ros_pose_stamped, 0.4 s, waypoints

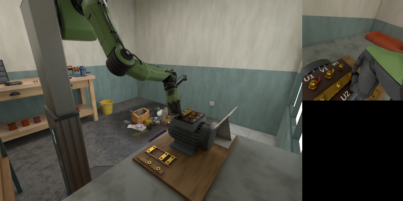R 259 -543 188, 10 -37 -92, -87 -49 10, 0, tips 12 37 105, 19 55 108, 6 45 63, -11 43 56. Base. Camera -271 -861 469, 68 66 -32, 70 -72 -1
pose: {position: {x: 0.2589, y: -0.5434, z: 0.1878}, orientation: {x: 0.851, y: -0.487, z: 0.139, w: 0.136}}
gripper: {position: 0.0000}
thumb: {thumb_x: 0.0117, thumb_y: 0.0372, thumb_z: 0.1045}
index: {index_x: 0.0189, index_y: 0.0553, index_z: 0.1077}
middle: {middle_x: 0.0065, middle_y: 0.0451, middle_z: 0.0629}
ring: {ring_x: -0.0108, ring_y: 0.0430, ring_z: 0.0557}
base: {forward: 0.0000, left: 0.0000, turn_left: 0.000}

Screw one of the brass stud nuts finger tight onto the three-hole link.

pose: {position: {x: 0.2637, y: -0.5474, z: 0.1899}, orientation: {x: 0.851, y: -0.487, z: 0.140, w: 0.137}}
gripper: {position: 0.0004}
thumb: {thumb_x: 0.0122, thumb_y: 0.0344, thumb_z: 0.1055}
index: {index_x: 0.0187, index_y: 0.0574, index_z: 0.1078}
middle: {middle_x: 0.0065, middle_y: 0.0444, middle_z: 0.0626}
ring: {ring_x: -0.0108, ring_y: 0.0431, ring_z: 0.0556}
